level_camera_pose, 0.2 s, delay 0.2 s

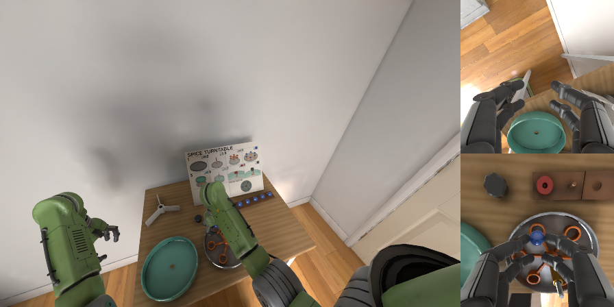R -59 693 340, 0 100 0, 93 0 37, 21, tips 18 -19 147, 18 19 147, -18 14 145, -18 -13 145. L -472 636 241, 1 100 0, 14 0 99, 42, tips 19 29 146, 18 -29 146, -18 -29 146, -18 29 146. Base. Camera 754, 0 61 79, 100 0 0
R485673335500600500593500537021t500500500i500500500m500500500r500500500 L382659310501600500514500599042t500500500i500500500m500500500r500500500 B500500500

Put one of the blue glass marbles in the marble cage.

R486677335500600500593500537006t500504499i500493498m500498499r500502500 L382659310501600500514500599043i500499500
